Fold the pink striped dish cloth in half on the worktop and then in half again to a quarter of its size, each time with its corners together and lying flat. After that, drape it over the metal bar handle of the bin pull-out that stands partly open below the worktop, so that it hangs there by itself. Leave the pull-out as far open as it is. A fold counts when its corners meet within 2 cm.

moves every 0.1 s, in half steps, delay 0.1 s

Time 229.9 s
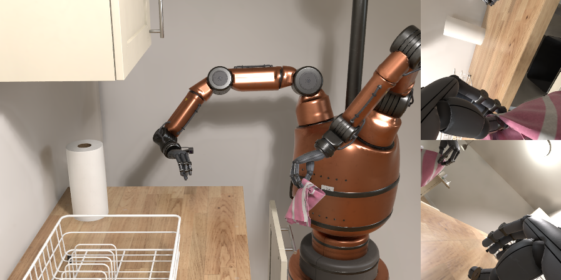C519 R475678681524574438527433431030t513518604i518560606m503561605r489561603e505611750 L563664627485593466599513492000t513469605i520457606m504455605r489461603e636561625

hold
hold
hold
hold
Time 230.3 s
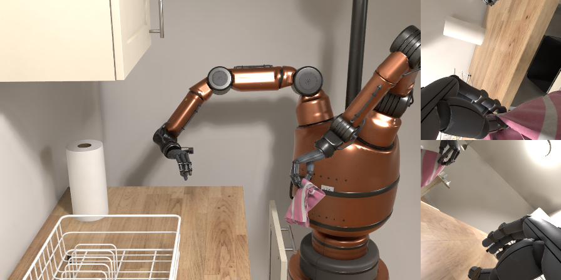C519 R475678681524574438527433431030t513518604i518560606m503561605r489561603e505611750 L563664627485593466599513492000t513469605i520457606m504455605r489461603e636561625

hold
hold
hold
hold
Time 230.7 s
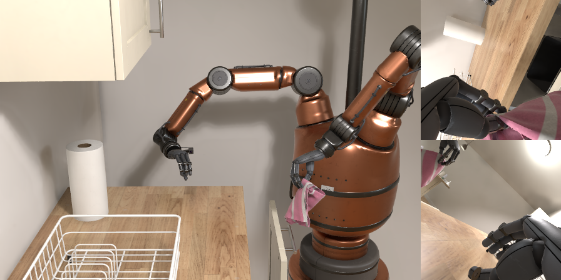C519 R475678681524574438527433431030t513518604i518560606m503561605r489561603e505611750 L563664627485593466599513492000t513469605i520457606m504455605r489461603e636561625

hold
hold
hold
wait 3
L498506506506510500500
